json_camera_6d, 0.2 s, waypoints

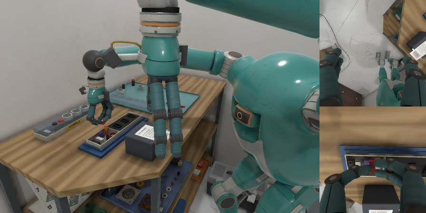R -225 61 776, -2 91 42, 40 -38 84, 6, tips 0 -12 130, 12 11 131, -12 11 131. L -3 28 357, -2 91 42, -21 -42 88, 126, tips 0 75 145, 12 -74 147, -12 -74 147. Base. Camera 462, 3 -91 -42
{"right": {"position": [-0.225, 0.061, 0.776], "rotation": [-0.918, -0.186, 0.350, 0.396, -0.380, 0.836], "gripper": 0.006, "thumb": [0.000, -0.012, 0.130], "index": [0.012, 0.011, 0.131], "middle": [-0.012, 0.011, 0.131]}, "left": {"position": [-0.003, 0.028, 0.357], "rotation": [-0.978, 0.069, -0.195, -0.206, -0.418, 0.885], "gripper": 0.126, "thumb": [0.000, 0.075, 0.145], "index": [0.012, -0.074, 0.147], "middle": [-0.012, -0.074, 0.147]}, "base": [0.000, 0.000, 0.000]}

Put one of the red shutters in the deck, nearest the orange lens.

{"right": {"position": [-0.220, 0.057, 0.774], "rotation": [-0.918, -0.190, 0.348, 0.395, -0.377, 0.838], "gripper": 0.000, "thumb": [0.000, -0.002, 0.124], "index": [0.012, 0.002, 0.127], "middle": [-0.012, 0.004, 0.127]}, "left": {"position": [0.003, 0.026, 0.356], "rotation": [-0.978, 0.063, -0.198, -0.206, -0.418, 0.885], "gripper": 0.126, "thumb": [0.000, 0.075, 0.145], "index": [0.012, -0.074, 0.147], "middle": [-0.012, -0.074, 0.147]}, "base": [-0.033, 0.010, -0.053]}
